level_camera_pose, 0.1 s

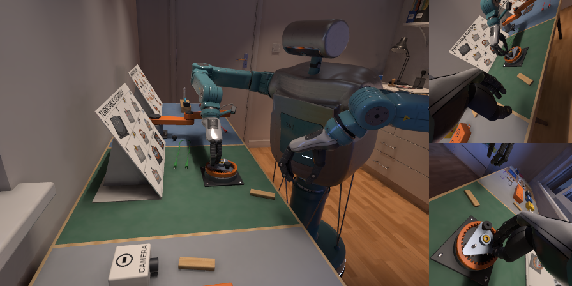R 16 374 757, 0 100 0, 6 0 -100, 14, tips 10 32 123, 24 58 124, 7 64 125. L 226 307 540, 0 100 0, 91 0 -42, 29, tips 15 -25 124, 24 -69 125, 6 -68 125. Base. Camera 440, 2 38 92, 100 -5 0
R504593439500600500506500400014t500500500i500500500m500500500 L557577385500600500591500458029t500500500i500500500m500500500 B500500500

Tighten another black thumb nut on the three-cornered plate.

R504593439500600500488500401000t510526490i498493497m499485493 L556577385500600500591500458029i500501500
